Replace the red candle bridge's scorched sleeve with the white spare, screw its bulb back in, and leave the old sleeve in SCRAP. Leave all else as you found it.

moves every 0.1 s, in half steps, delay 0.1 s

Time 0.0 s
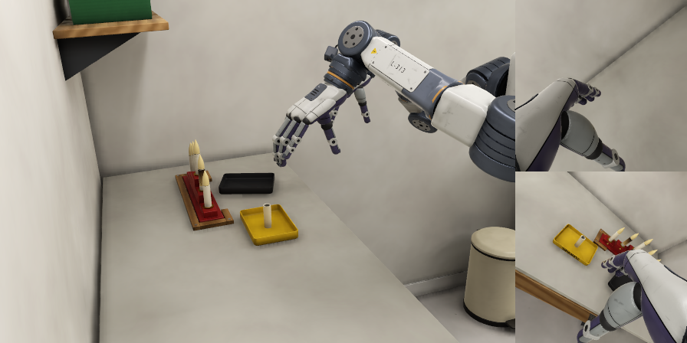C522 R556598576500600500404500472096t515488623i521606624m504606625r487607622l472604602e625607619 L520581475500600500596500528096t515512623i521394624m504394625r487393622l472396602e587557414

hold
B500497502
B500488509
B500475518
B500462528
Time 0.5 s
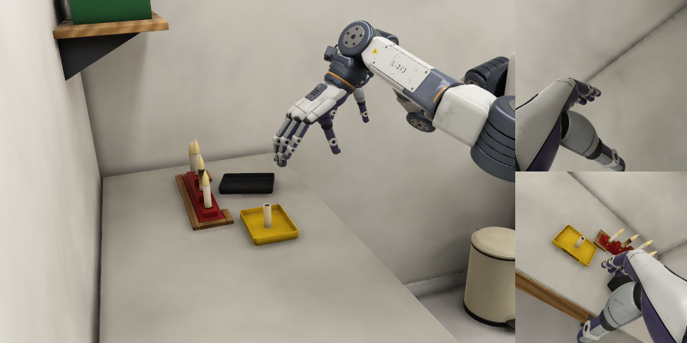C522 R554597577500600500404500471096t515488623i521606624m504606625r487607622l472604602e624607620 L520581475500600500596500529096t515512623i521394624m504394625r487393622l472396602e587557415

B499451535
B497443541
B495437546
B494435549
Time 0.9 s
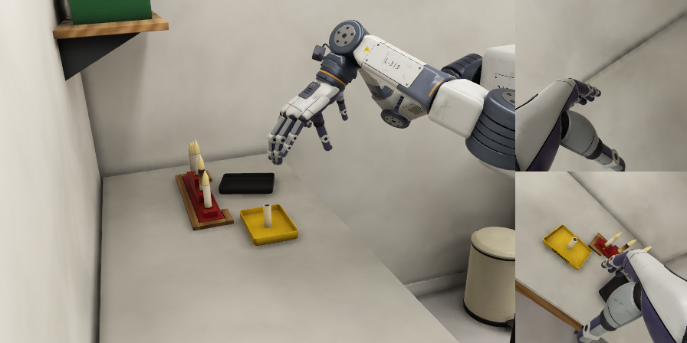C522 R538598586500600500409500459096t515488623i521606624m504606625r487607622l472604602e601607638 L516581481500600500591500540096t515512623i521394624m504394625r487393622l472396602e591557430

B491434550
B489435550
B487439547
B487446542
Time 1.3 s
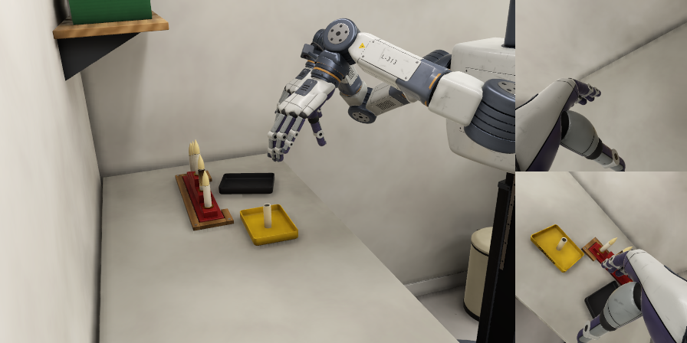C522 R524598593500600500414500448096t515488623i521606624m504606625r487607622l472604602e583607650 L516581486500600500586500552096t515512623i521394624m504394625r487393622l472396602e595557442

B487455536
B489466528
B492476520
B496488510
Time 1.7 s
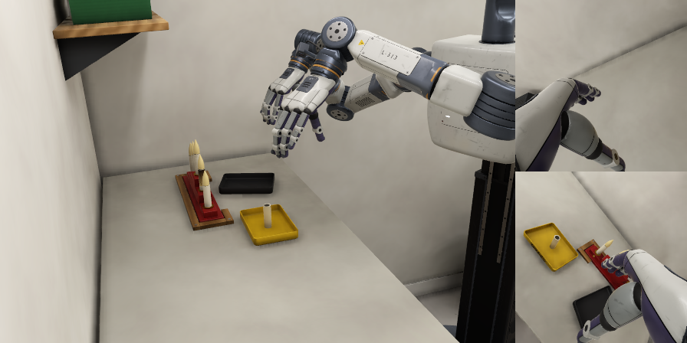C522 R515598598500600500420500440096t515488623i521606624m504606625r487607622l472604602e566607661 L517581491500600500580500560096t515512623i521394624m504394625r487393622l472396602e601557456

hold
hold
hold
hold
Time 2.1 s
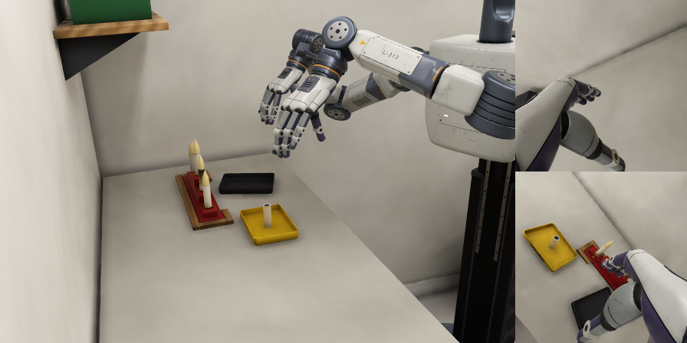C522 R515598598500600500420500440096t515488623i521606624m504606625r487607622l472604602e564607663 L517581490500600500580500560096t515512623i521394624m504394625r487393622l472396602e602557458

hold
hold
hold
hold
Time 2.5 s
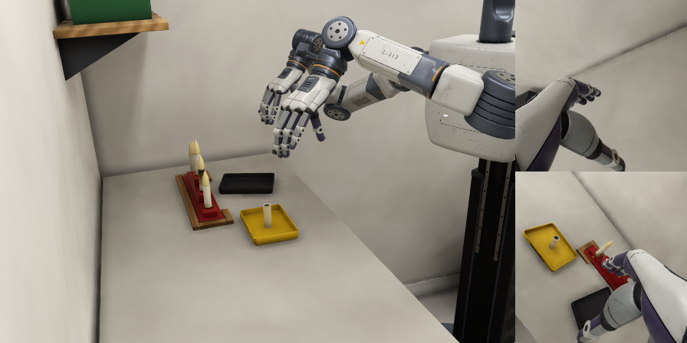C522 R515598598500600500420500440096t515488623i521606624m504606625r487607622l472604602e564607663 L517581491500600500580500560096t515512623i521394624m504394625r487393622l472396602e602557458

hold
R500492500e500492500 L500492500e500492500
R500480500e500480500 L499480502e500480500
R500466500e500466500 L500466500e500466500
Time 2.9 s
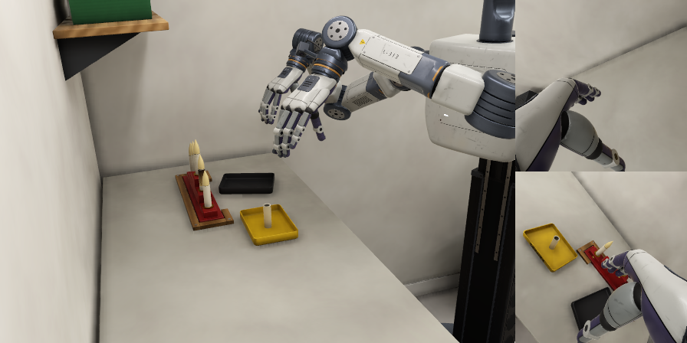C522 R515597598500600500420500440096t515488623i521606624m504606625r487607622l472604602e564607663 L517580491500600500580500560096t515512623i521394624m504394625r487393622l472396602e602557458

R500454500e498456499 L500454500e500456500
R500444500e496446501 L501444498e499448502
R500442500e494444500 L500440500e499446502
R500448500e498448501 L500446500e499450502
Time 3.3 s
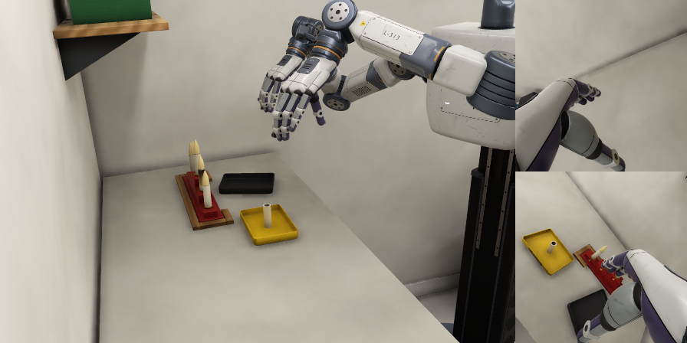C522 R515587598500600500420500440096t515488623i521606624m504606625r487607622l472604602e563598663 L517571490500600500580500560096t515512623i521394624m504394625r487393622l472396602e602549458

R500452500e500454500 L499452502e500452500
R500454500e502454501 L500456500e500454500
R500454500e502454501 L500456500e500454500
R500452500e500452500 L500452500e500452500
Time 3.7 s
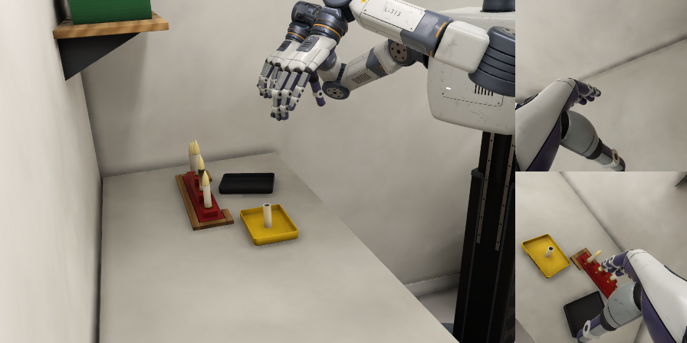C522 R514577598500600500420500440096t515488623i521606624m504606625r487607622l472604602e563588663 L517561491500600500580500560096t515512623i521394624m504394625r487393622l472396602e602539458

R500450500e498450499 L500450500e500450500
R500452500e500454500 L500452500e500452500
R500456500e502456501 L500456500e500456500
R500454500e500454500 L500454500e500454500
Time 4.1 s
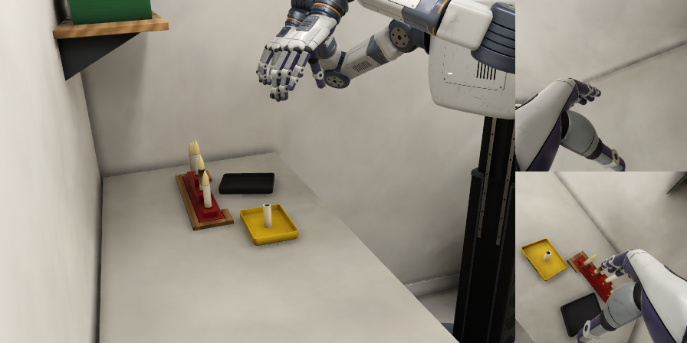C522 R515568598500600500420500440096t515488623i521606624m504606625r487607622l472604602e563579663 L517552491500600500580500560096t515512623i521394624m504394625r487393622l472396602e602530458

R500454500e500454500 L500454500e500454500
R500460500e504458499 L500458500e501456498
R500470500e508466500 L500470500e501462498
R500484500e508480500 L500484500
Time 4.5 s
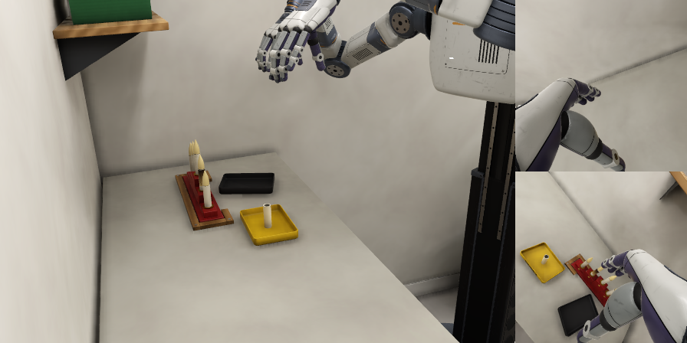C522 R514559598500600500420500440096t515488623i521606624m504606625r487607622l472604602e563568663 L517542491500600500580500560096t515512623i521394624m504394625r487393622l472396602e602519458

hold
hold
hold
R500498500
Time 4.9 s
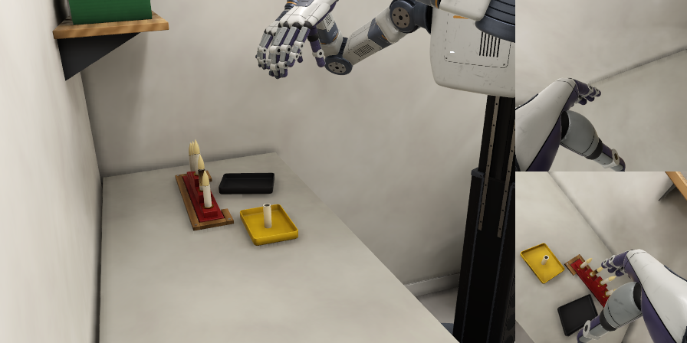C522 R515558598500600500420500440096t515488623i521606624m504606625r487607622l472604602e564568663 L517542491500600500580500560096t515512623i521394624m504394625r487393622l472396602e602518458

hold
hold
Rr500498500
Ri501500500m501500500r500475500l501490505
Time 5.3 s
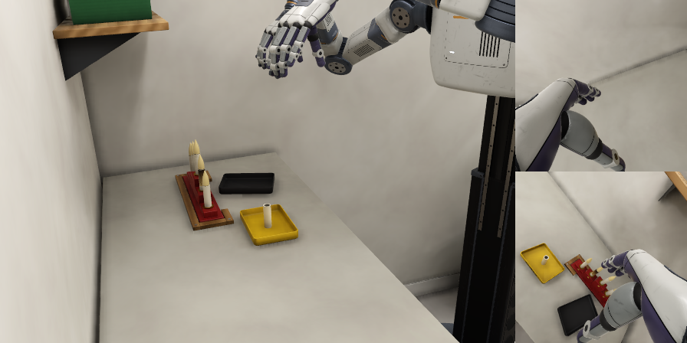C522 R515558598500600500420500440096t515488623i521606624m504606625r487607622l472604602e564568663 L517542491500600500580500560096t515512623i521394624m504394625r487393622l472396602e602518458

Ri502500500m502500500r501445484l504460505
Ri502500500r502441459l507438483
Rr502462446l506448457
Rr501488462l503476456
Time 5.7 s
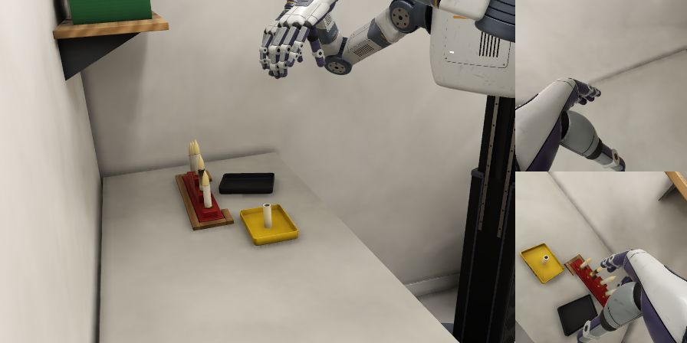C522 R515558598500600500420500440096t515488623i523605624m506606625r489545593l477549598e564568663 L517542491500600500580500560096t515512623i521394624m504394625r487393622l472396602e602518458

Rr501499484l500498474
Rl500501493
Rr500500499l501500498
Rr500500499l501500498 Lr500502501
Li501500500m501500500r500525500l501510505
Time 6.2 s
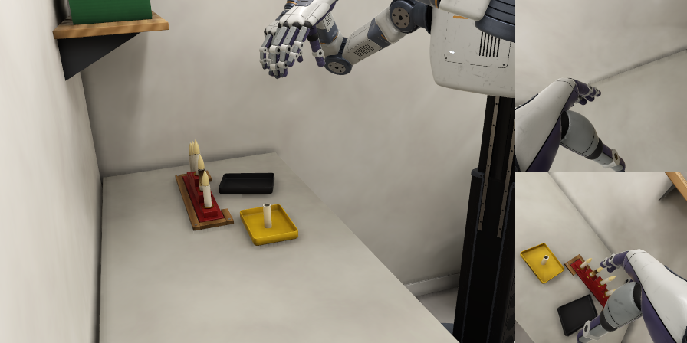C522 R515558598500600500420500440096t515488623i523606624m506606625r490540567l479539561e564568663 L517542491500600500580500560096t515512623i521394624m504394625r487393622l472396602e602518458

Li502500500m502500500r501555484l504540505
Rl500500499 Li502500500r502559458l507562483
Lr502538446l506552457
Lr501513463l503524456
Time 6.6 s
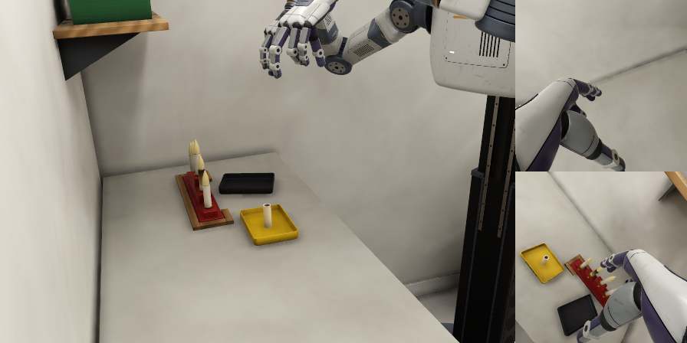C522 R515558598500600500420500440096t515488623i523606624m506606625r490540566l479539560e564567663 L517542491500600500580500560096t515512623i523394624m506394625r489459583l478459587e602518458

Lr501501485l500502474
Lr501500496l500499493
R494504498t500506501i500491501m500493500 L502504494t500494501i501510501m500507500l500499496
R475522493500504500500t500512501i500485501m500488500 L501522473t500488501i501515501m500512500
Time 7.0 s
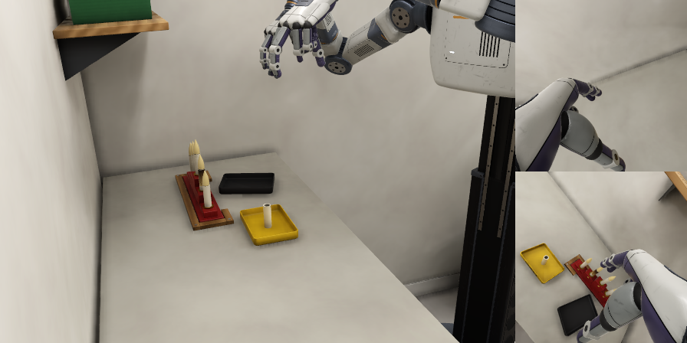C522 R515558598500600500420500440096t515488623i523605624m506606625r490540566l479539560e564567663 L517542491500600500580500560096t515512623i523395624m506394625r490460567l478461562e602518458

R450542485500508500500t500513501i501486501m500488500 L501542449t500487501i500514500m500512500
R431558478500510500500t500513500i501489500m500488500 L503558428500498500500t500487500i500511500m500512500
R420564475500512500500t500512500i500489500m500488500 L503564420t500488500i500512500m500512500
R415568475500514500500t500513500i500490500m500488500 L503566418500498500500t500487500i500513500m500512500
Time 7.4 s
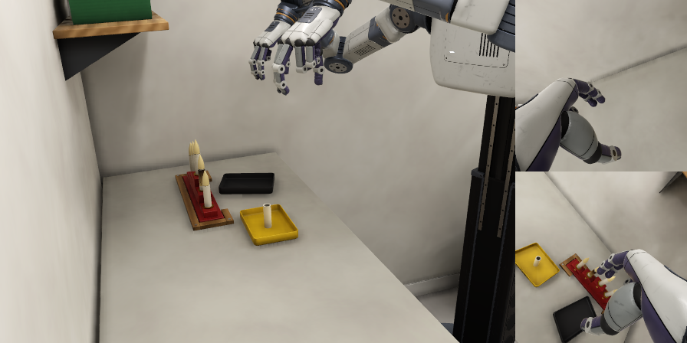C522 R504567595501600500417500444070t515504624i524587626m506590625r490540566l479539560e563567663 L518550480500600500579500561070t515496624i524413625m506410625r491460566l478461560e605522453

R415568475499514502500t500513500i500489500m500488500 L502564422t500487500i500512500m500512500
R415568477499512502500t500511500i500489500m501488500 L504564422500498500500t500489500i500511500m500512500
R415568477499512502500t500509500i500494500m501490500 L505566421t500490500i500505500m500511500
R415568475499514502500t500502500i500495500m500495500 L503566418500498500500t500497500i500504500m500505500
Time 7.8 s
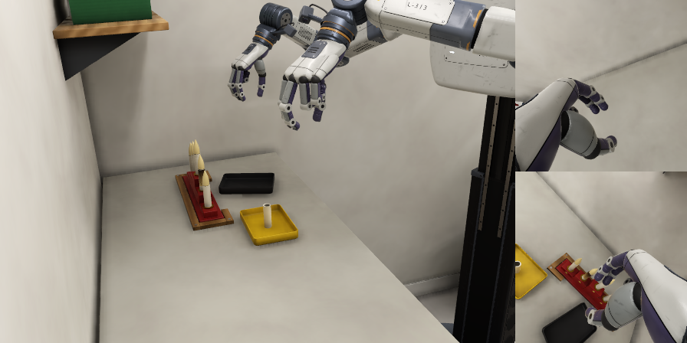C522 R488580591501600500413501451040t515519624i524573626m506575625r490540566l479539560e558562662 L518563465500600500579500562039t515481624i524429625m506425625r491460566l478461559e611530446

R416568474499514502500t500502500m500497500 L503564420t500497500m500504500e531530477
R414568475499514502500t500502499i500497499m500498499 L503564420500498500500t500500499i500501500m500501500e528526481
R413568477499514504500t501511498i499494498m500494498r500500498l500501498 L504566422t500492498i499504499m500505498r499500498l501500499e525528484
R414570475499514504500t500503500i500498500m500498500r500500499l500500499 L503566420t499500500i500501500m501500500r499500500l501500500e522528487
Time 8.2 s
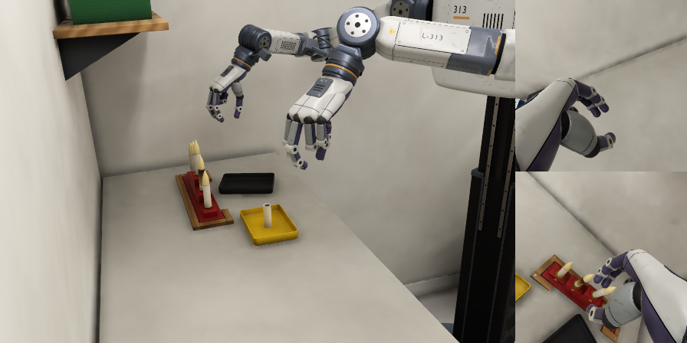C522 R471594586501600501409501459032t515523624i524569625m507570625r490540566l479539560e549557658 L519576449501600500578500562032t515478624i524431625m506430625r491460566l478461559e617536441

R418570474499512502500t500508499i500497500m500496500r500500498l500500498 L503566420499498502500t500494499i500503499m500503499r500500499l500500499e522528489
R428570475499510502500t499496501i500504501m500503501r500500501l500500501 L503564418t501488498i500506499m500506499r500500497l500500497
R443570481499508502500 L505566421t500501501i500498501m500499501r500499500l500500501
R468566489499506502500 L505564421500498500500i500496501m500497501r500500501l500500501
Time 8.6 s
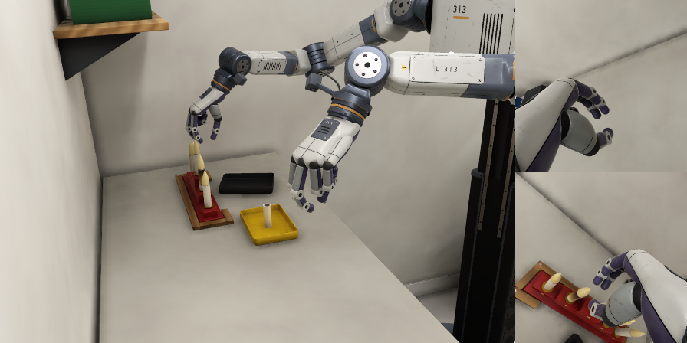C522 R456607582501600500406501466026t515527624i523568625m506568625r490540565l478539559e543567645 L519589433500600500578500563017t516468622i523436624m506435624r490460564l478461557e621542439

R486552496499512502500 L504562422
R498532499500548500500 L504556429r500500501
R500512500500588500500 L503550441499498502500
R501500496499614502500 L502532463
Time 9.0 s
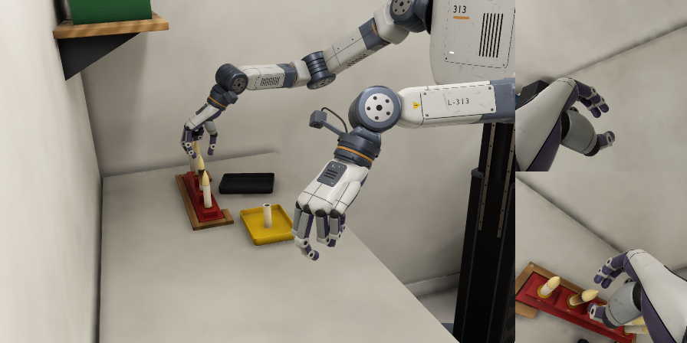C522 R453617581501600500401501487031t515524624i523570625m506570625r490540566l478539559e542574638 L520601418501600500577499564030t515476625i524431625m506431625r490460566l478461559e621547440

R499498496501622502500 L500514484
R499498498502626501500
R498498499502624501500
R500498500500624500500
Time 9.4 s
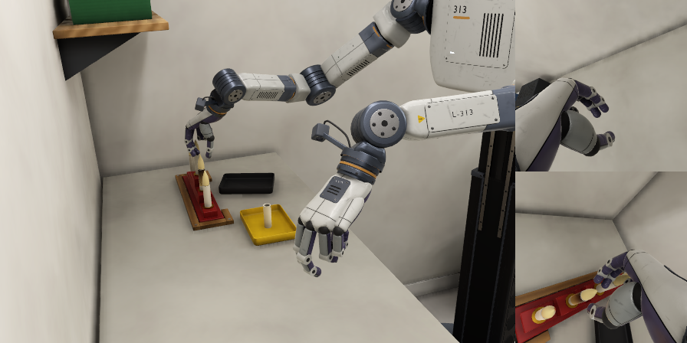C522 R453617581500600499422500563032t515524624i523570625m506570625r490540566l478539559e539581620 L520604415500600500576500564030t515476625i524431625m506431625r490460566l478461559e621549441

R501498498500620500500
R501498498501614498500
R501498498502604499500
R502498499502580499500
